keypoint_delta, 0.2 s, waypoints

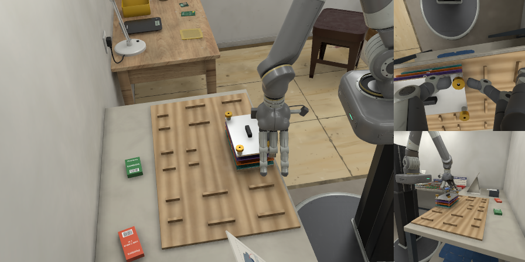R 175 869 928, 0 100 0, -6 0 -100, 31, tips 0 -28 158, 30 125 157, 0 26 160, -30 121 160. Base. Camera 966, -4 65 76, 100 7 0

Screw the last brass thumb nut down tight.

R499500500477499502524499500t500500500i500499501m500501500r500503497 B500500500
